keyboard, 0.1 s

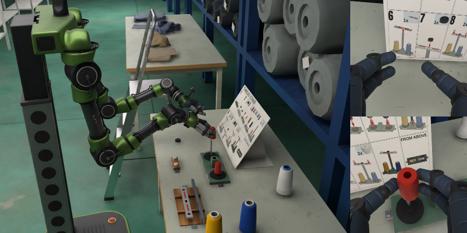R 159 896 1671, 84 54 -6, -6 -1 -100, 22, tips 0 -20 145, 12 18 146, -12 19 147. L 131 913 1932, 82 57 5, 7 0 -100, 36, tips 0 27 146, 12 -26 146, -12 -26 147. Base. Camera 1802, -1 44 90, 100 2 0

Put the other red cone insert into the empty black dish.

R> x15
